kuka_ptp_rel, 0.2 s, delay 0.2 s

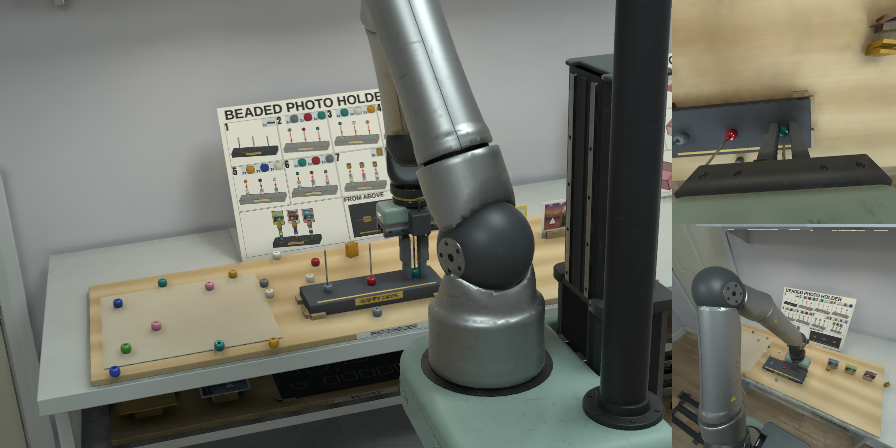R joints 69 26 -28 129 25 30 -28, 18 -383 48, 0 0 -100, -100 -3 0, 15. Torso joints 492. Base. Camera 416 990 682, -18 -92 -36, -97 22 -6

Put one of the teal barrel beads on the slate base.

PTP_REL {A1 0.03, A2 0.00, A3 0.04, A4 0.03, A5 0.03, A6 -0.05, A7 -0.05}
GRIP(28.3)
